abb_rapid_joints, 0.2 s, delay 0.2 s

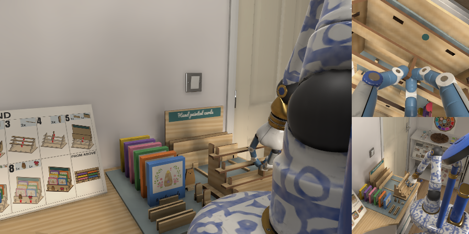R joints 72 25 31 139 -38 -1 -97, 375 -230 100, 39 -8 -92, 3 100 -8, 2, tips 0 -11 147, 5 5 144, -7 6 144. Torso joints 586. Base. Camera -114 326 382, 86 -47 -19, -48 -88 -1
MoveAbsJ [72.0,25.3,30.6,138.6,-38.5,-0.7,-96.6], vmax, fine, tool0;
g_MoveTo 2.5;
Set_thumb [0.0,-11.5,146.9];
Set_index [5.1,5.5,144.4];
Set_middle [-6.8,5.5,144.3];
Set_torso [585.5];
Set_base [0.0,0.0,0.0];

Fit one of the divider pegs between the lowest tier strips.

MoveAbsJ [73.2,25.0,31.8,138.8,-38.6,-0.3,-96.6], vmax, fine, tool0;
g_MoveTo 5.7;
Set_thumb [0.0,-12.6,146.9];
Set_index [6.3,6.1,144.5];
Set_middle [-7.9,5.7,144.3];
